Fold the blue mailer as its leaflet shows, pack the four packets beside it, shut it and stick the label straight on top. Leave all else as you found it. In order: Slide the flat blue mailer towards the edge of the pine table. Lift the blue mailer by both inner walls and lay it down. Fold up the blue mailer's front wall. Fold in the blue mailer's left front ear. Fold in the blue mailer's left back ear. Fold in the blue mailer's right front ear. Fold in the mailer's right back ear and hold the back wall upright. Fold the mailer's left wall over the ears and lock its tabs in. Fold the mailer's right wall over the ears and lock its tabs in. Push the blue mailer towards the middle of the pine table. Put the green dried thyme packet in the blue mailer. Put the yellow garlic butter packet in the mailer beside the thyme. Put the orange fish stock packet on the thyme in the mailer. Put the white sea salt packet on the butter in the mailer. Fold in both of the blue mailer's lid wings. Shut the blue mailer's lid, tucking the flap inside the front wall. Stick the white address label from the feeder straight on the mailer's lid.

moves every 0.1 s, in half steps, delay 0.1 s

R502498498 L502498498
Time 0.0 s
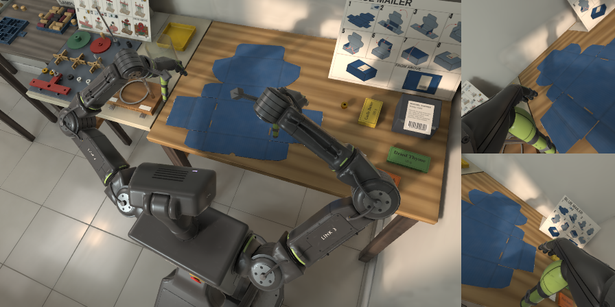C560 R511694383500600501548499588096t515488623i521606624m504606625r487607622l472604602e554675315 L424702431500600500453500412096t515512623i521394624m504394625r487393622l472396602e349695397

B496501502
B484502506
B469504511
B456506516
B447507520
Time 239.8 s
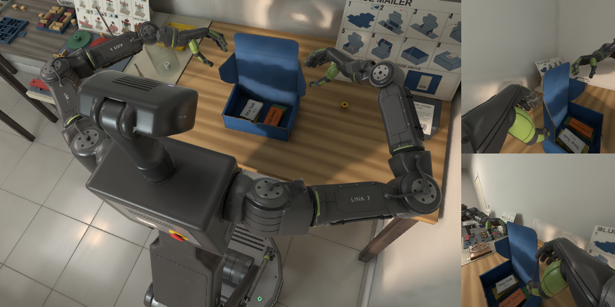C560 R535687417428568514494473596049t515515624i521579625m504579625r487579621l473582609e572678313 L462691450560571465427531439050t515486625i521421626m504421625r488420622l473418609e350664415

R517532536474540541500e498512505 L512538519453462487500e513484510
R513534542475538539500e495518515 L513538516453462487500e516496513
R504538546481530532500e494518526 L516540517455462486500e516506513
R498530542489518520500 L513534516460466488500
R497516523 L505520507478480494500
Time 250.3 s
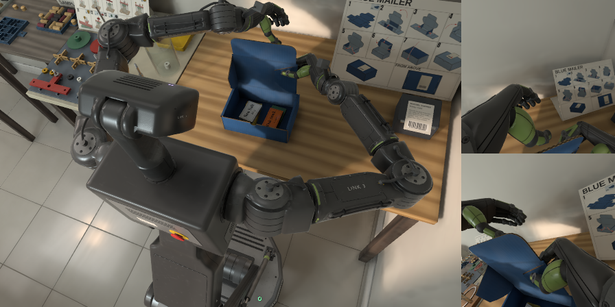C560 R518697433415541534535495594003t514531624i521548625m505549623r488551620l473549609e571679321 L514673448557582495468517407060t515491624i521416626m504415625r487415621l473413609e401647425

R496498500r500499500l500499500
Rm500495497 L497498499
hold
Rt501528489i498482490m500494496r500498499
Rt502531487i498480490m500493496l500498499
Rt502535484i498478488m500492495r501498499 L494496492
Rt502537483i496476487m500490495 L491492478500502500500
L486490467500504500500
R495498498l501499500 L485494463
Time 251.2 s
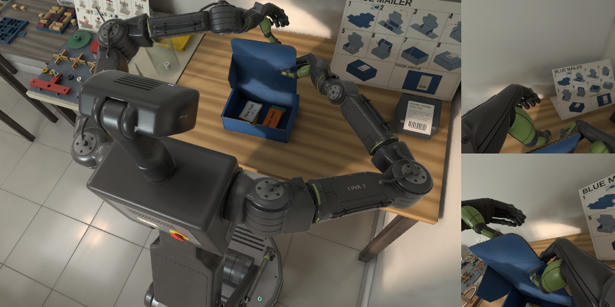C560 R518697433415541534535495594002t514531624i521548625m505549622r488550620l472549609e571679321 L514673446557582495467517407060t515491624i521416626m504415625r487415621l473413609e401646425

L483500464e489496500
Rt503539482i496479488 L485504463t500502500e491494499
L485510465t500503500e494500500
L486518467t500505500e496506502
Rt505540482i497481490l501497499 L488522470e494510502
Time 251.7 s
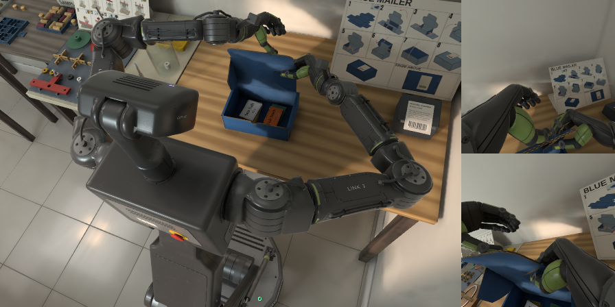C560 R517698433415541533534495594002t513529624i521546624m503548623r488550620l473550610e571679321 L510674437557582495466518408056t515487624i521416626m504415625r487415621l473413609e398645425

L489528474498500501500t500506500e497516503
L491534478494500502500t499508500e497514503
L493538483491500504500
L496542491489502505500t498509500
L498544496487502505500t497509500
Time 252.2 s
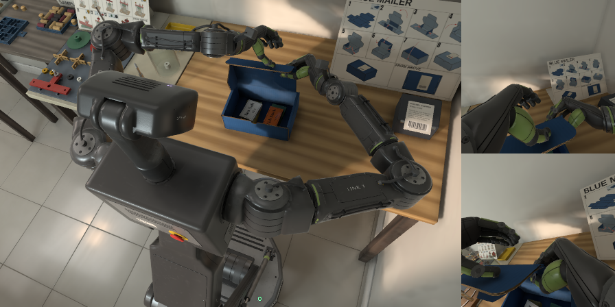C560 R517698433415541533534494594002t513529624i521546624m503548623r488550620l473550610e571680321 L508680431557582492466514407056t517487624i521416626m504415625r487415621l473413609e396648426

L501544502487500505500t497509500
L502542504485500506500
L500534504487500505500
L499518503t496504499
L498508501t496501499
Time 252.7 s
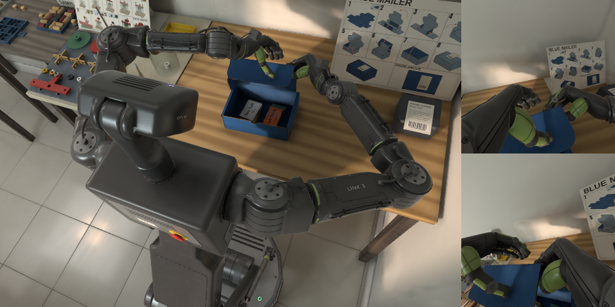C560 R517697433415541533534494594002t513529624i521546624m503548623r488550620l473550610e571680321 L508689431553583482465501406064t516495625i521416626m504415625r487415621l473413609e397653427

Rt506540482m502490494l500497498 Lt496499500
Lt496497500
Rt503521493i499490495m501495497r500499500l500498499 Lt495496500
R499498498t499500500i500501500m501500500r500501500l501499500 Lt495495500
R498498496t500498500i500502501m500502500r500502500l500502501 Lt495494500
R498498494t500496500i499503501m500504500r500504500l500503500 Lt495494500
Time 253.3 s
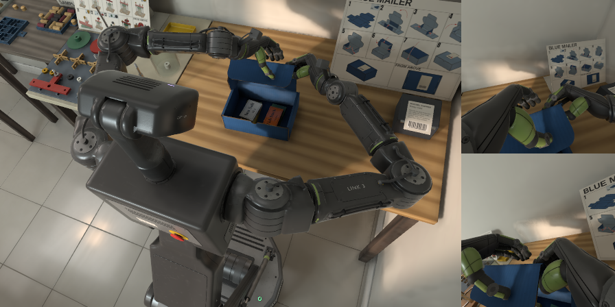C560 R517697433415540533534494594004t513528624i522547624m503548623r488550620l472550609e571680321 L508690431552583480465500406065t516496624i521416626m504415625r487415621l473413609e398653427

R497498493t501492499i500513501m499514501r500512501l500513500 Lt496492500
R500496494t502481499i499530500m500527501r499523501l501529499 Lt496492500
R501494493t503469498i499544498m498535501r500528501l502531500 Lt496491500
R503492492t505460496i499535500m501533501r500531501l500531497 Lt496491500
R507492491t506466494i500522499m501522500r500520501l499521496
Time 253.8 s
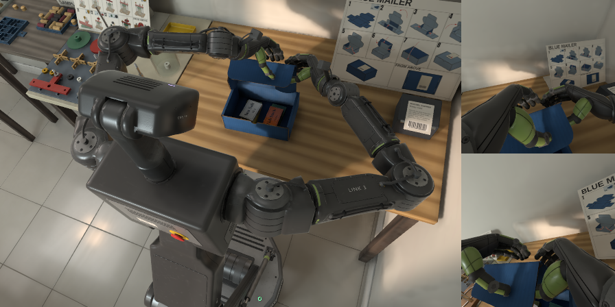C560 R518697432415541534535494594063t512504624i521584625m502581625r488577622l474582610e571679320 L509690431552583480465499406063t515494624i521416626m504415625r487415621l473413609e398653427

R511490489t507476493m502511500r500516499 Lt496490499
R514486488t508488496l499505498 Lt496489499
R518486486t508495498i500501500 Lt496489499
R524488486t505503502
R527490487t497515506 Lt497497500
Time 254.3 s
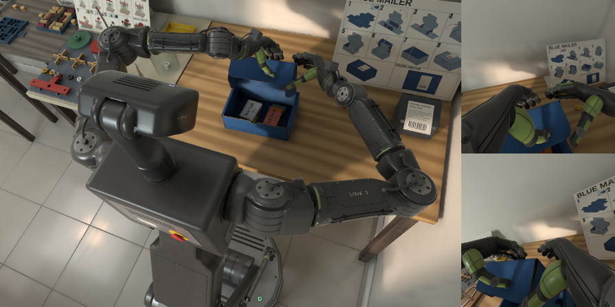C560 R523695429415541534535494594096t520476618i521598625m504597625r488598621l472598606e572680316 L508690431552583480465500406055t515486624i521416626m504415625r487415621l473413609e398653427

R527490487t495519506
R526488485 Lt497500500
R524516490498492501500e497512499 Lt497501500
R515564500496474500500t500504500 Lt497502500
R506596508496460500500 Lt497502500
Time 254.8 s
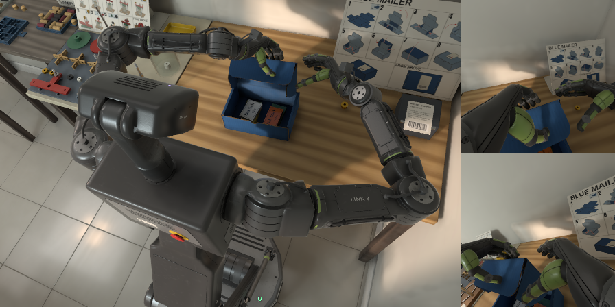C560 R530697425414541529530496595086t515496625i521598625m504597625r488598621l472598606e572680312 L508691431552583480465500406055t514486624i521416626m504415625r487415621l473413609e398653427

R501608508496456500500t500500499 Lt498502500
R498604505497460499500m500501501 Lt498502500
R489600500497462499500
R481584497497468497500e462528570 Lt498501500
R476564495498476496500e470516553
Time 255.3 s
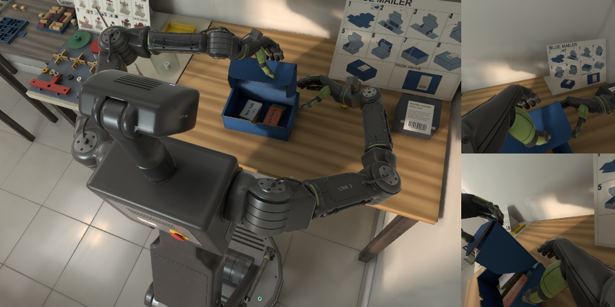C560 R530725426409541494493499600086t515497624i521598625m504598626r488598621l472598606e562697330 L509691431552583480465500406059t514490624i521416626m504415625r487415621l473413609e398653427

R481538495499484498500
R490516496 Lt498500500
hold
hold
hold
Lt499499500
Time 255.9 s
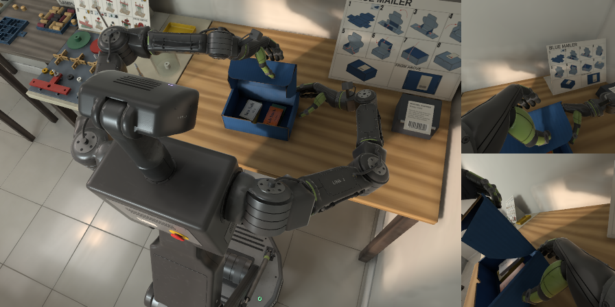C560 R528733425410542485483500599086t515497624i521598625m504598626r488598621l472598606e558700337 L508691431552583480465500406061t514492624i521416626m504415625r487415621l473413609e398653427

hold
R494498496500498500500
R492498492500496500500 L497502499498500501500t499498500
R493498494 L495512493488498507500
L492524486476498516500e514494498
L491530482473500520500
L491528482476500516500t498498500
